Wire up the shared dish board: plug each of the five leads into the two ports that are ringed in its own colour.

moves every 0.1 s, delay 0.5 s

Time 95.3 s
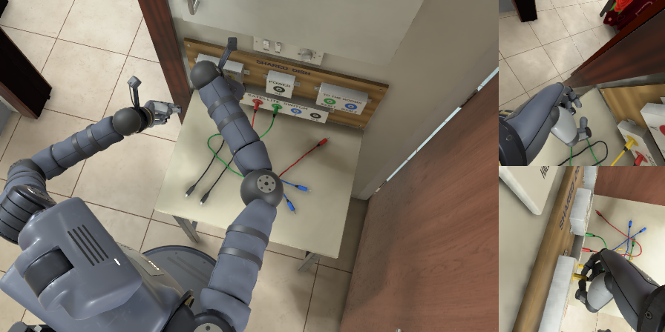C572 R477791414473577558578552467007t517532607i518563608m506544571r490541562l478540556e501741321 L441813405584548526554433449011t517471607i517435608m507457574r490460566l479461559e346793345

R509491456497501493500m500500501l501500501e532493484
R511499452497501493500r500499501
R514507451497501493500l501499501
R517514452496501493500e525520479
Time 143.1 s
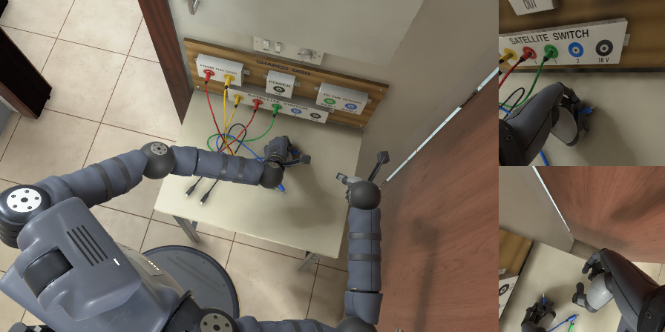C572 R560804346456572554577561481011t518529606i518565608m506544574r490541566l478540559e551761244 L527840378544589509521500402000t518463606i519443608m507456565r490460558l479460553e435772349

R505503500 L498491501489489490500m500499500r499499499
R505503500 L498492501488489490500
R504502500 L497491501488489490500
R503501499 L498491502489489489500
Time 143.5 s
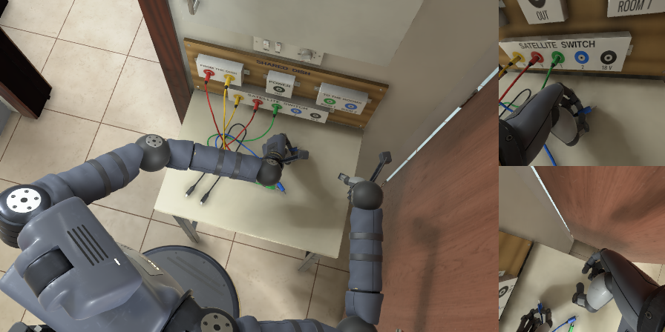C572 R562804345456572554577561481011t518529606i518565608m506544574r490541566l478540559e551761244 L526834378549587507527493404000t518463606i519443608m507456562r490458556l478458551e431770355

R502500499 L499491502489489489500e491499509
R503501499 L499491502489489490500e492498508
R503501500 L499491502489489490500e492501506
R502501500 L499492502489489490500e491504504
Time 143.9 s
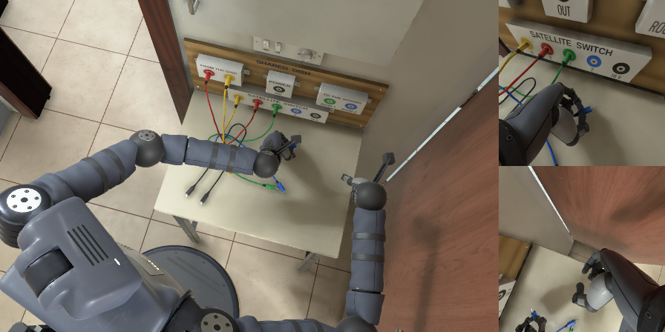C572 R564805345456572554577561481011t518529606i518565608m506544574r490541566l478540559e551761244 L526830378561579502539472412000t518464606i519443608m507455562r490458555l478458550e427771357

R501501500 L500492502489489489500e492505502
R502500500 L501492503488489489500
R502501500 L501492503488489490500
R502501500 L501492503489489490500
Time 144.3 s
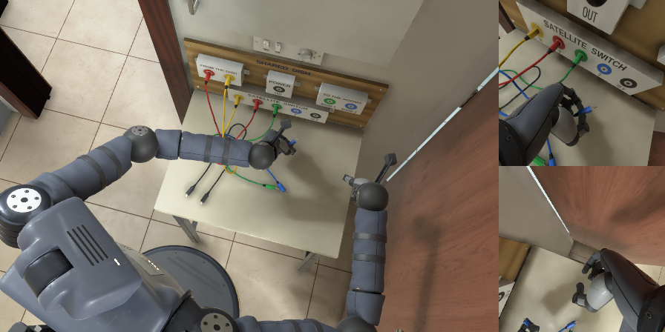C572 R566806345456572554577561481011t518529606i518565608m506544574r490541566l478540559e551761244 L526825379572569501547452426000t518464606i519443608m507455562r490458555l478458550e424772360

L501493504489489489500t502485491i503516490m500500501r500499501l500500501
L502494505489489489500
R500500500 L503494506489489490500
R501500500 L503496506489489490500e498515489
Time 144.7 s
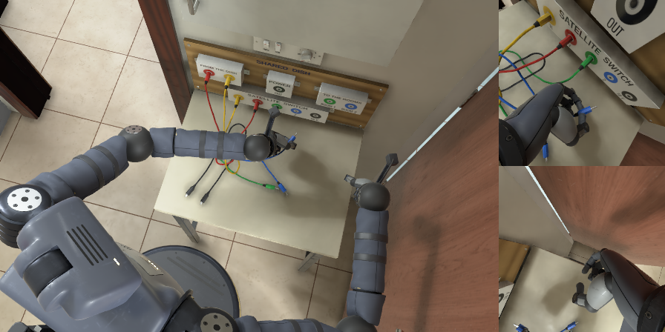C572 R566806345456572554577561481011t518529606i518565608m506544574r490541566l478540559e551761244 L526821380582557503549433444000t518464606i519443608m507455562r490458555l478458550e420774361

L503497507489489489500e499521482
R501500499 L502499508489489490500t502483490i504517489e500521479
L502499509489489490500t502482489i504519488e503517479
L502501509491490491500t503479486i505521485e503512483
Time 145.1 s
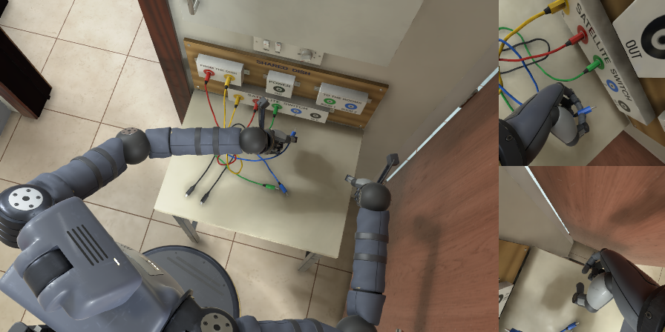C572 R567806345456572554577561481011t518529606i518565608m506544574r490541566l478540559e551761245 L527818383589545509545418464000t518464606i518443608m507455563r490457556l478458551e418777360

R500500500 L503502510493492493500e504506489
L503503511496495496500t503477485i505523483e504500497
L503503510t503481488i505520486m500500499r500500499l501500499e503495503
L502501508t502484491i504516490e502493506
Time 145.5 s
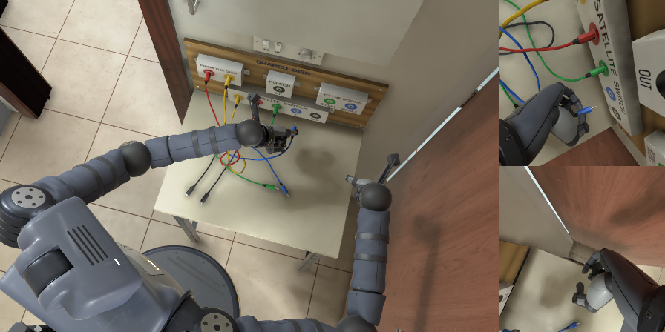C572 R567806345456572554577561481011t518529606i518565608m506544574r490541566l478540559e551761244 L529817386593534517536408486000t518464606i518443608m507455563r490457556l478458551e418785352

R500500500 L501500506e501494506
L500501504t502482489i504518488e500497504
Lt503479487i505521486m500500501l500500501
Lt503476484i505523482
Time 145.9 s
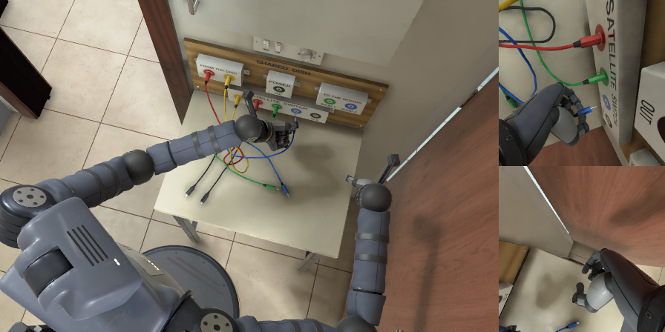C572 R567806345456572554577561481011t518529606i518565608m506544574r490541566l478540559e551761244 L530818391593529522530405495000t518464606i518444609m507455563r490457556l478458551e420786350

Lt504474481i506525479
Lt505471478i507527476
Lt505469475i507529473
L500499501500501500500
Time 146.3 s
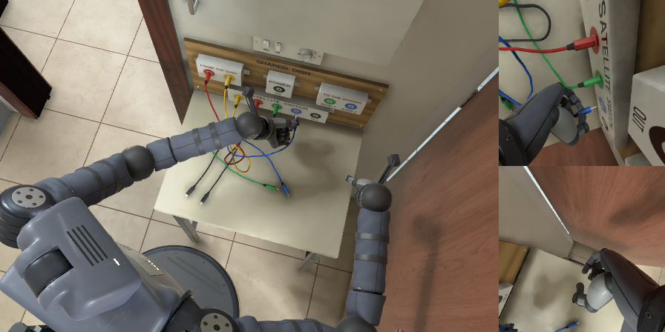C572 R567807345456572554577561481011t518529606i518565608m506544574r490541566l478540559e551761244 L530818392593528523530405495000t518464606i518444609m507455562r490457555l478458550e420784351

L499498502501503500500t505470474i508530472
L498498503503504499500e495498508
L498498505503505499500
L499498507503505500500
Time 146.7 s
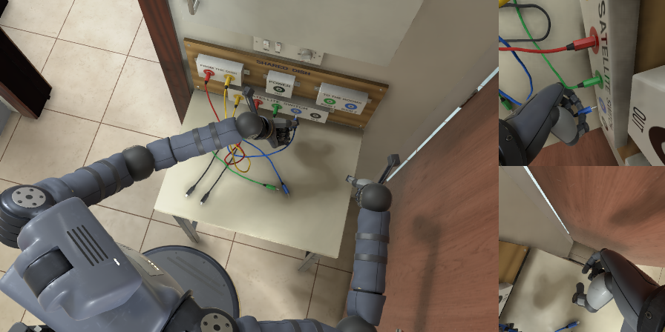C572 R567807345456572554577561481011t518529606i518565608m506544574r490541566l478540559e551761244 L530818392593528522530405495000t517462607i518442609m507455563r490457555l478458551e420784351

L501498508
L502498508
L502497507
L502497505
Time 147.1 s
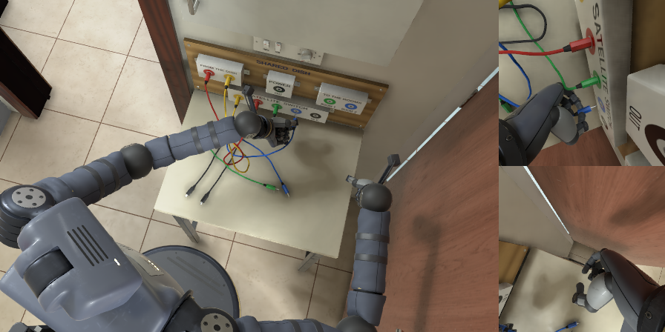C572 R567807345456572554577561481011t518529606i518565608m506544574r490541566l478540559e551761244 L530818393594527519529405491000t517461606i518441609m507455563r490457555l478458551e418784353

L502497505
hold
hold
L500497499
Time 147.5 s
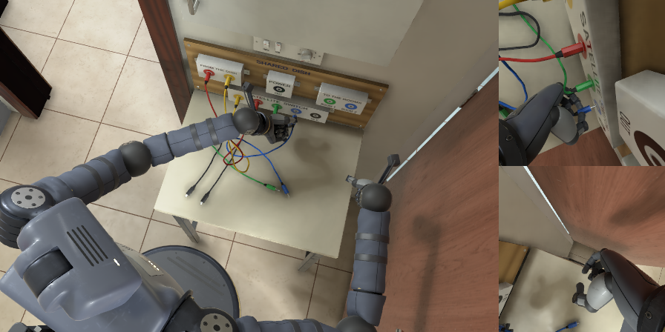C572 R567806345456572554577561481011t518529606i518565608m506544574r490541566l478540559e551761244 L530818395595527518529405489000t517461606i518441609m507455563r490457555l478458551e418783354

L499497494501502501500
R500500501 L500497495501502501500
L501496500501502501500
L502496505
L503497507
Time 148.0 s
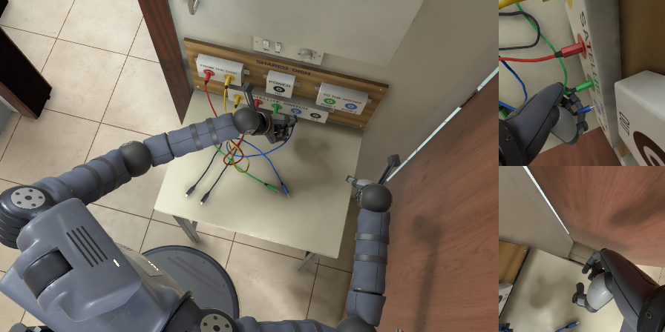C572 R567806345456572554577561481011t518529606i518565608m506544574r490541566l478540559e551761244 L530818395595526518529405489000t517461606i518441609m507455563r490457555l478458551e418783354

L504497506
L504497505
hold
hold
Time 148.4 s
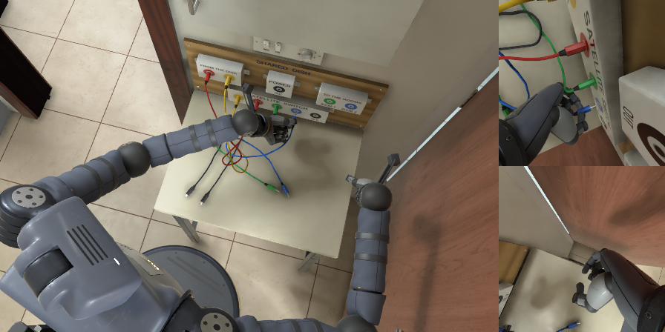C572 R567806345456572554577561481011t518529606i518565608m506544574r490541566l478540559e551761245 L529817394595526517529405488000t517461606i518441609m507455563r490457555l478458551e418784354

hold
hold
L501498497501501501500
L500498493500500501500
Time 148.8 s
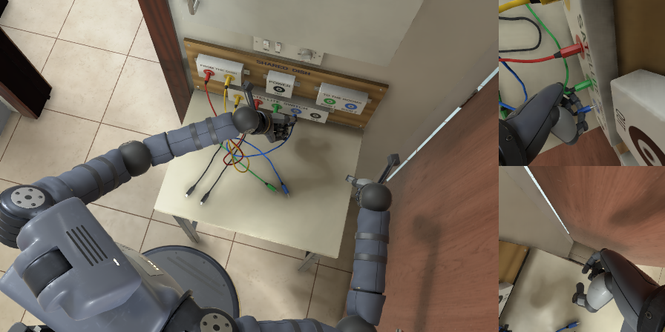C572 R567806345456572554577561481011t518529606i518565608m506544574r490541566l478540559e551761245 L530817396595526518529405488000t517461606i518441609m507455563r490457555l478458551e418783354

L501499495500499501500
L503499499
L504499503e504492505
L504498506e504490508
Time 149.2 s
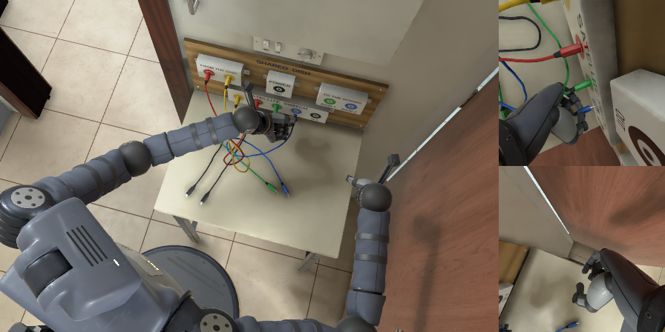C572 R567806345456572554577561481011t518529606i518565608m506544574r490541566l478540559e551761245 L530817395595526518529405488000t517461606i518441609m507455563r490457555l478458551e418783354

L503498506
L502498505
hold
hold
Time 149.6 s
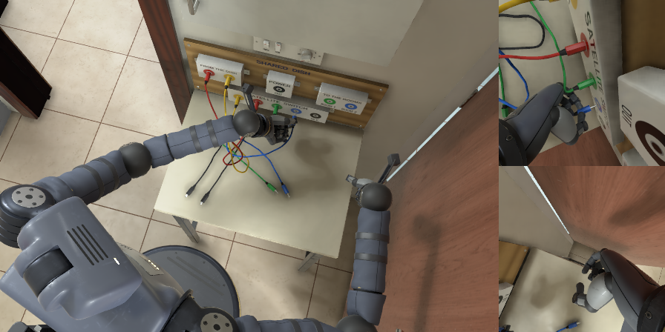C572 R567806345456572554577561481011t518529606i518565608m506544574r490541566l478540559e551761245 L530817394594527520529405488000t517461606i518441609m507455563r490457555l478458551e419783354

hold
L501498498
L499498493
L498498491
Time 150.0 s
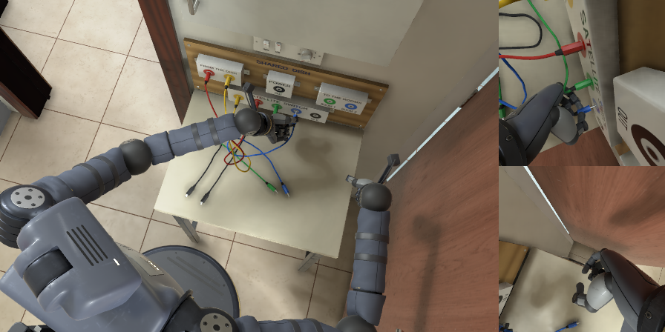C572 R567806345456572554577561481011t518529606i518565608m506544574r490541566l478540559e551761245 L530817396594526520529405489000t517461606i518441609m507455563r490457555l478458551e419782355

L498499490
L498500490t505473477i508532474e499506494
L497501491499500501500t505476481i507529478m500500499r500499499l500500499e499508492
R500500500 L496500488497500501500t504479484i506526482m500499497r500499498l500499498e498508492
L495500485496500501500t503483488i505523486e498508492
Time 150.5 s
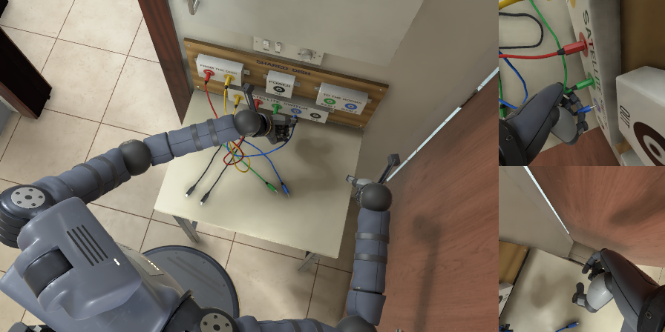C572 R567806345456572554577561481011t518529606i518565608m506544574r490541566l478540559e551761245 L530817394594526520529405488000t517461606i518441609m507455563r490457555l478458551e418783355

L495500483493500502500t502486491i504520489m500500499e500506492
L495501482489500503500t502485490i504519488m500501501r500500501l501501501e502504493
L496500482486500504500e505501495
L496500484484500504500
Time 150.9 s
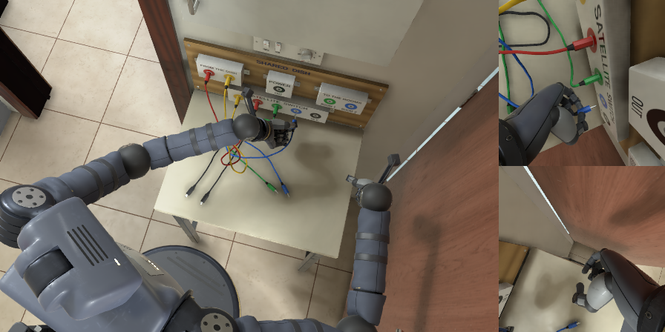C572 R567807345456572554577561481011t518529606i518565608m506544574r490541566l478540559e551761245 L529817390594527519530405489000t517461606i518441609m507455562r490456555l478458550e417786352

L496500486484500504500
L496500487484500505500
L497500489486500504500
L498500491488500503500m500500501r500500501l500500501
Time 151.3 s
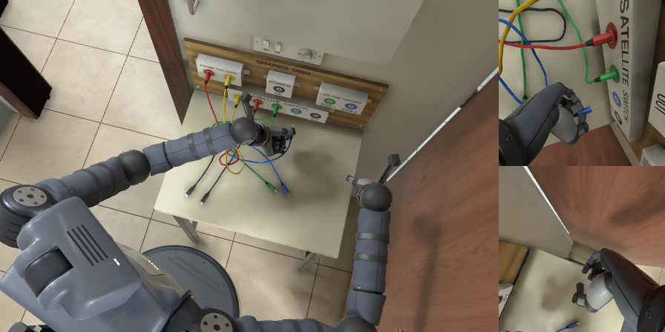C572 R567806345456572554577561481011t518529606i518565608m506544574r490541566l478540559e551761245 L527817382593533515533406501000t517463607i518443609m507455561r490456554l478458549e417788349

L498501493490500503500
L499499495493500502500
L499496497499500501500e503502494
L499492499505500499500e501506491
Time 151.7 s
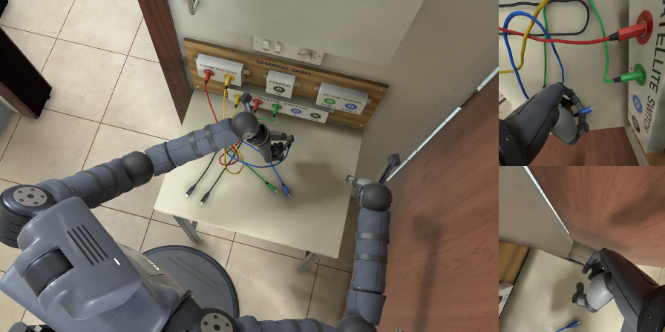C572 R567807345456572554577561481011t518529606i518565608m506544574r490541566l478540559e551761245 L525818376591542507539411523000t517463607i518443609m507455561r490456555l478458550e420787348

L500488500510500497500e498508491
L501483502513500496500e496508492
L501482504515500496500e496507494
L502481507516500495500
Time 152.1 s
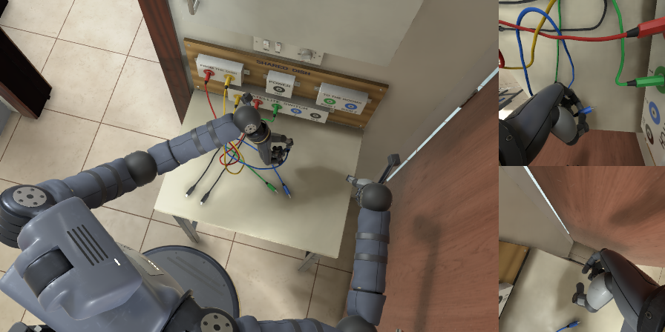C572 R567807345456572554577561481011t518529606i518565608m506544574r490541566l478540559e551761245 L524818373589545502542416534000t517463607i518443609m507455562r490456556l478458551e422786347

L503483512517500495500
L505488518517500495500e494498509
L508500527515500496500e493492517
L509513533511499497500e495487522
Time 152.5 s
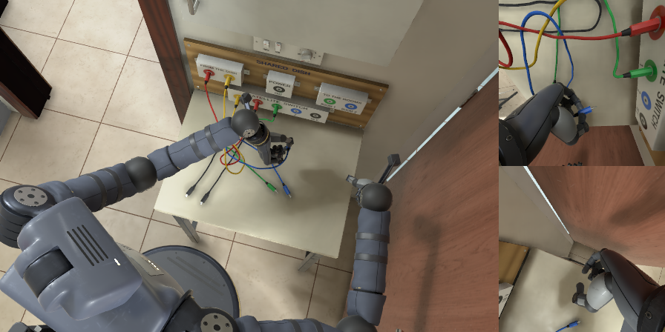C572 R567807345456572554577561481011t518529606i518565608m506544574r490541566l478540559e551761245 L524812374591541508538410520000t517463607i518443609m507455562r490456556l478458551e421789344

L507520529506499498500t502482488i504520486e497488518
L504522520502500499500t503479486i505522484e499491511
L502518511t504476483i506525481e500495505
L501511505t504474480i506527478
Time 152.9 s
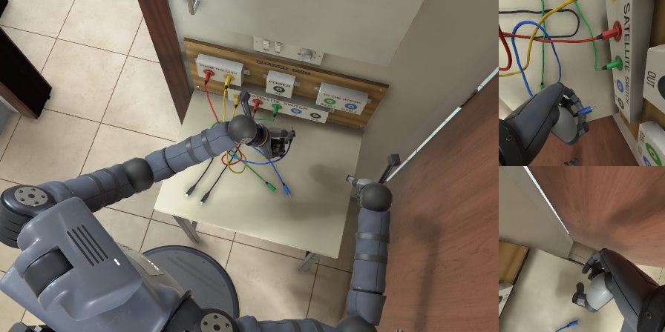C572 R567806345456572554577561481011t518529606i518565608m506544574r490541566l478540559e551761245 L527805380594531517532405497000t517463607i518443609m507455562r490456556l478458551e419788348

L500506502
L500504501t504477483i506524481r499500499l500500499
L500503501t503481487i505521485m500499499
Lt502484490i504518488m500500499
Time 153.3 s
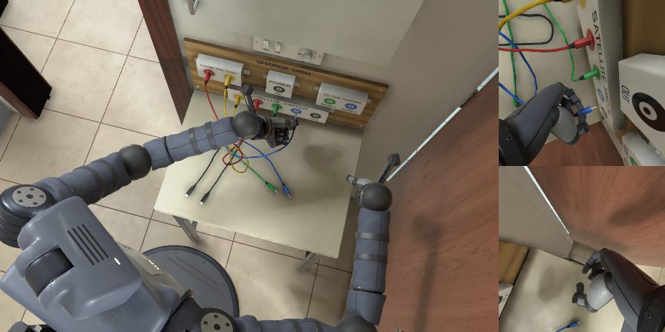C572 R568806345456572554577561481011t518529606i518565608m506544574r490541566l478540559e551761245 L529814391594527519530405490000t517463607i518443609m507455562r490456556l478458551e418784353

hold
Lm500500501l501500501
hold
hold
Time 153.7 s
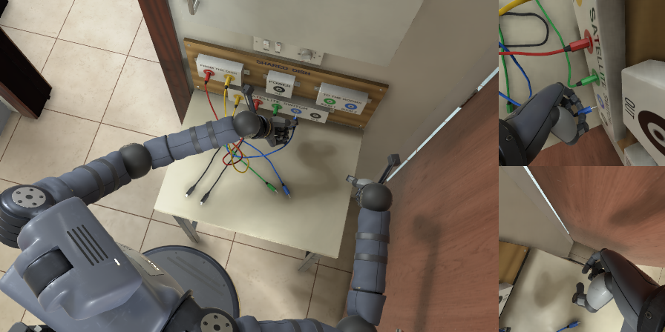C572 R567807345456572554577561481011t518529606i518565608m506544574r490541566l478540559e551761245 L530816392594527519530405490000t517463607i518443609m507455562r490457555l478458550e418784353

L499501502
L499502504501500499500
L499502506
L500502507
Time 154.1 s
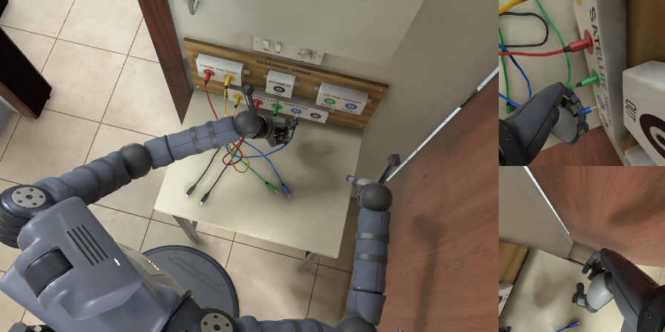C572 R567807345456572554577561481011t518529606i518565608m506544574r490541566l478540559e551761245 L530816392594527519530405490000t517463607i518443609m507454562r489457555l478458550e418784353

L501500507
L502499505e501494506
L501499504t503480487i505521485m500501500
L500500504t504477484i506523482
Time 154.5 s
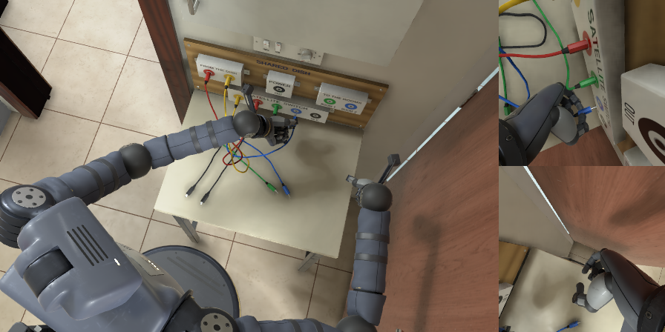C572 R567806345456572554577561481011t518529606i518565608m506544574r490541566l478540559e551761245 L529817394594526520529405489000t517463607i518443609m507454562r489457555l478458551e418784353

Lt504475481i506526479
L501499503t505472478i507528476
Lt505470475i508530473
Lt506469473i508531471
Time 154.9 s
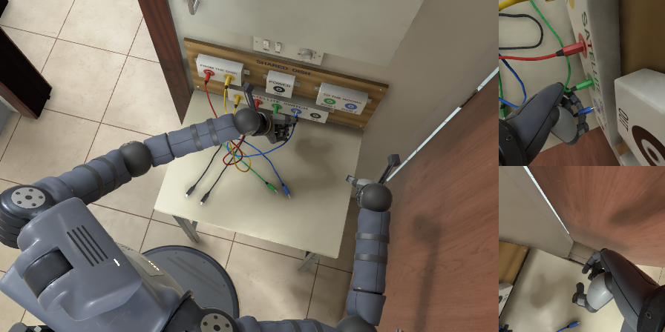C572 R567806345456572554577561481011t518529606i518565608m506544574r490541566l478540559e551761245 L530817395594526520529405489000t517463607i518443609m507454562r489457555l478458551e419783354

hold
L500499505499500501500
L499499507498499501500
L499498508497498501500
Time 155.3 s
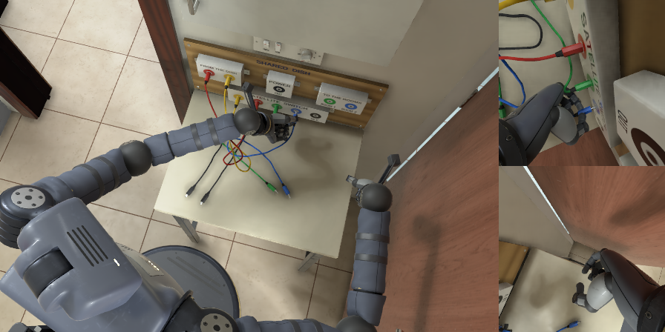C572 R567806345456572554577561481011t518529606i518565608m506544574r490541566l478540559e551761245 L530817396594526520529405489000t517462607i518443609m507455562r489457555l478458551e419783354

L500498510497498502500e505490506
L502499511497499502500e506487508
L502499512496499502500e506485508
L502499512e506487507
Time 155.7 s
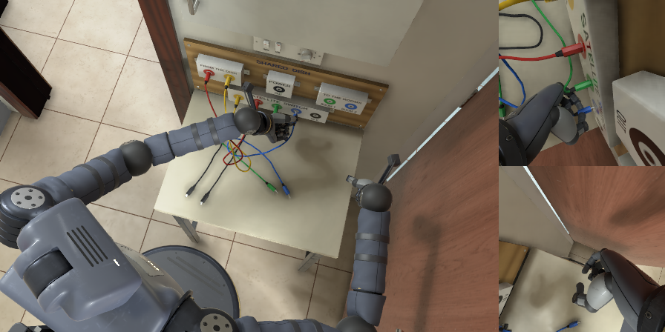C572 R567806345456572554577561481011t518529606i518565608m506544574r490541566l478540559e551761245 L530817396594527521529405491000t517462607i518442610m507455562r489457555l478458551e419782354

L502500514e506487507
L503500515500501501500e505487507
L503500517e506487507
L503500519e507486506
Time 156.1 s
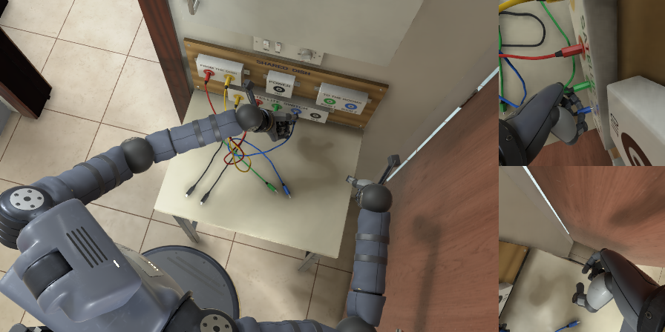C572 R567806344457572554577561481011t518529606i518565608m506544574r490541566l478540559e551761245 L530817397593529523531405497000t516461606i518441610m507455562r489457555l478458551e421779356

L504500520e508485506
L504500516t509472476
L502500512
R502502503499500500500 L502500510
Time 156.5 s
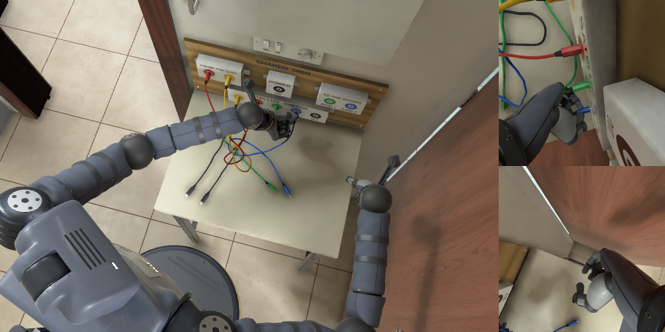C572 R567806344457572555577561481011t518529606i518565608m506544574r490541566l478540559e551761244 L530817398593530523531405499000t515460606i518440609m507455562r489457555l478458551e421777358

L501500508499501501500e504498499
L500500506e504501497
L500500505e504500498
hold
